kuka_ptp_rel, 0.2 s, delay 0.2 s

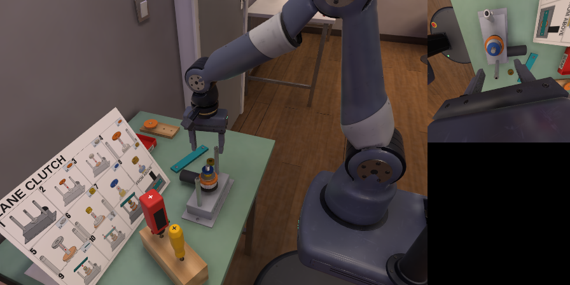R joints -1 28 96 0 57 -101, 465 10 988, -1 0 -100, 98 21 -1, 67. Torso joints 532. Base. Camera 181 584 1533, 32 -70 -64, -92 -40 -3

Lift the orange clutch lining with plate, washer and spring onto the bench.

PTP_REL {A1 -0.65, A2 3.67, A3 1.78, A4 0.19, A5 -5.79, A6 4.14}
